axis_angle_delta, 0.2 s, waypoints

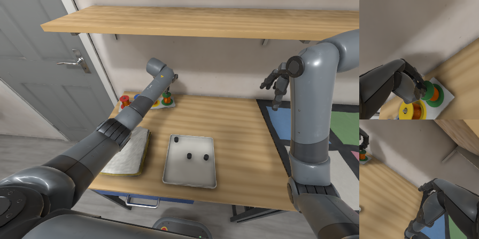R 556 -252 1092, 0 0 -100, 100 0 0, 96, tips 17 -13 122, 29 106 123, 6 107 125, -18 107 121. L 780 191 906, 0 0 -100, -100 -8 0, 13, tips 16 -31 123, 25 -61 125, 6 -61 124, -14 -43 56. Base. Head 9 49. Camera 127 12 1401, 65 10 -75, 15 -99 0

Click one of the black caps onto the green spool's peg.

right position: 0.0 0.0 0.0
left position: -0.1 0.0 -0.2; gripper: 0.1; thumb: 0.2 -1.7 -0.5; index: -0.1 1.0 -0.3; middle: 0.0 0.7 -0.3; ring: 0.0 0.0 0.0
base: 0.0 0.0 0.0
head: 0.1 0.0
